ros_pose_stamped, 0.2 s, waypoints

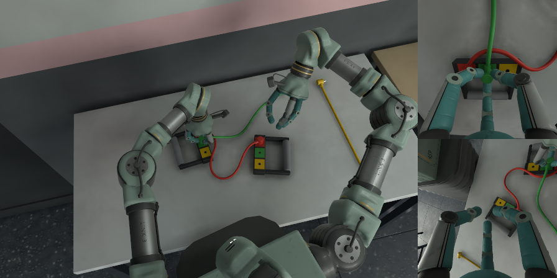R 418 -291 222, -36 55 -75, 72 -35 -60, 25, tips 0 -21 147, 18 10 147, -18 10 146. L 564 -85 55, 2 1 -100, -92 -39 -2, 15, tips 0 15 146, 14 -8 146, -13 -8 146. Base. Camera 1 65 1044, 48 -15 -86, -41 -91 -7
right_pose: {position: {x: 0.4176, y: -0.2908, z: 0.2218}, orientation: {x: -0.821, y: -0.450, z: 0.025, w: 0.350}}
right_gripper: {position: 0.0250}
right_thumb: {thumb_x: 0.0000, thumb_y: -0.0205, thumb_z: 0.1465}
right_index: {index_x: 0.0178, index_y: 0.0100, index_z: 0.1466}
right_middle: {middle_x: -0.0177, middle_y: 0.0103, middle_z: 0.1465}
left_pose: {position: {x: 0.5642, y: -0.0851, z: 0.0549}, orientation: {x: -0.833, y: 0.553, z: -0.004, w: 0.011}}
left_gripper: {position: 0.0147}
left_thumb: {thumb_x: 0.0000, thumb_y: 0.0147, thumb_z: 0.1456}
left_index: {index_x: 0.0137, index_y: -0.0077, index_z: 0.1458}
left_middle: {middle_x: -0.0135, middle_y: -0.0081, middle_z: 0.1464}
base: {forward: 0.0000, left: 0.0000, turn_left: 0.000}

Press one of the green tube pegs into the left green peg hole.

right_pose: {position: {x: 0.4182, y: -0.2909, z: 0.2213}, orientation: {x: -0.821, y: -0.450, z: 0.026, w: 0.350}}
right_gripper: {position: 0.0251}
right_thumb: {thumb_x: 0.0000, thumb_y: -0.0206, thumb_z: 0.1465}
right_index: {index_x: 0.0180, index_y: 0.0100, index_z: 0.1466}
right_middle: {middle_x: -0.0179, middle_y: 0.0103, middle_z: 0.1463}
left_pose: {position: {x: 0.5637, y: -0.0854, z: 0.0360}, orientation: {x: -0.833, y: 0.553, z: -0.004, w: 0.011}}
left_gripper: {position: 0.0316}
left_thumb: {thumb_x: 0.0000, thumb_y: -0.0163, thumb_z: 0.1241}
left_index: {index_x: -0.0239, index_y: 0.0143, index_z: 0.1097}
left_middle: {middle_x: 0.0260, middle_y: 0.0149, middle_z: 0.1093}
